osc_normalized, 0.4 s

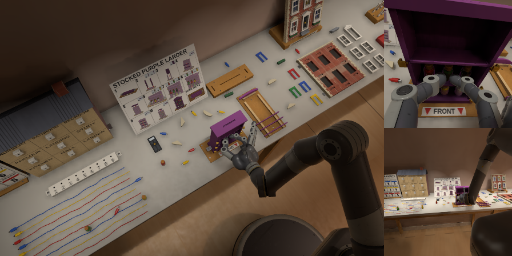R 676 -85 108, 89 -25 -37, -25 -97 6, 5, tips 0 -16 175, 30 124 157, 0 13 178, -30 124 157. Base. Camera 464 342 1300, 28 -26 -92, -68 -74 0

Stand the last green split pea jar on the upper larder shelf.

[-0.197, 0.040, 0.013, 0.000, 0.000, 0.000, 0.93, 0.000, 0.000, 0.000, 0.000, 0.000, 0.000, 0.000, 0.000, 0.000, 0.000, 0.000, 0.000, 0.000, 0.000, 0.000]
